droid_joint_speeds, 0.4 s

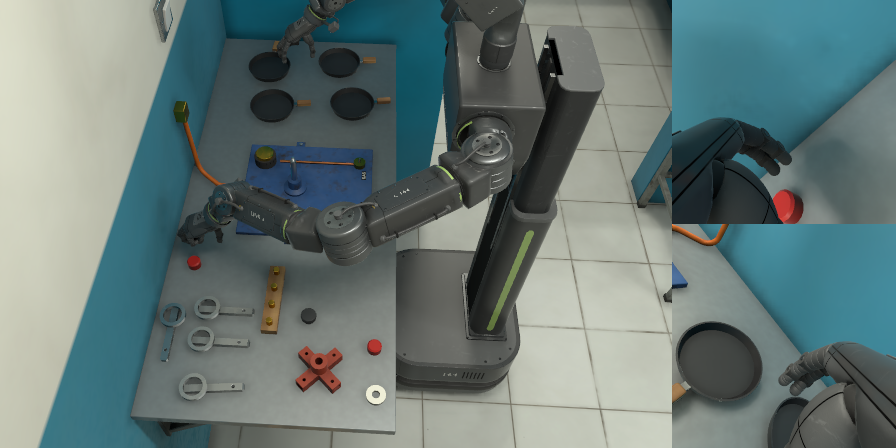R joints 107 82 -122 105 81 -38 12, 502 -394 117, 0 0 -100, 97 26 0, 68, tips 13 -1 105, 20 80 105, 5 80 105, -8 34 55, -18 33 50. L joints 81 34 -100 69 59 -46 52, 676 200 52, -1 0 -100, -100 1 1, 58, tips 13 -4 105, 20 -75 105, 5 -75 106, -8 -33 55, -18 -33 50. Torso joints 717. Base. Camera 321 1041 1279, 3 -59 -81, -100 -5 0

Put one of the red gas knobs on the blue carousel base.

[0.00, 0.00, 0.00, 0.00, 0.00, 0.00, 0.00, 0.16, 0.000, 0.000, 0.000, 0.000, 0.000, 0.000, 0.000, 0.000, 0.000, 0.000, 0.000, 0.000, 0.000, 0.000, 0.000, -0.05, -0.08, 0.08, -0.37, 0.24, 0.10, -0.40, 0.28, 0.000, 0.000, 0.000, 0.000, 0.000, 0.000, 0.000, 0.000, 0.000, 0.000, 0.000, 0.000, 0.000, 0.000, 0.000, 0.000, 0.000, 0.000, 0.000]
